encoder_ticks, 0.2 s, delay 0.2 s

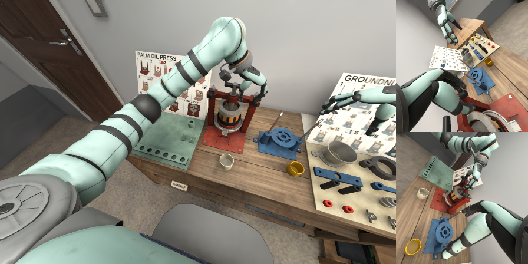R joints 56 81 -25 111 132 -87 9, 466 -255 293, -1 0 -100, 50 87 0, 81, tips 13 -10 103, 18 89 104, 3 90 105. L joints 76 25 -31 85 108 -106 16, 532 -21 259, 1 0 -100, -21 98 0, 35, tips 13 -14 105, 18 -61 105, 4 -62 105. Torso joints 216. Base. Head 18 46. Camera 151 23 568, 54 21 -82, 30 -95 -5
2690,2974,1766,3314,3549,1058,2152,81,13,-10,103,18,89,104,3,90,105,2912,2328,1693,3014,3271,844,2232,35,13,-14,105,18,-61,105,4,-62,105,216,0,0,2048,2252,2571

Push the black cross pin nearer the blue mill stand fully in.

2691,2973,1766,3314,3548,1058,2153,81,13,-10,103,18,89,104,3,90,105,2903,2264,1681,2945,3291,843,2095,22,13,-22,105,18,-55,105,4,-54,105,216,0,0,2048,2251,2571
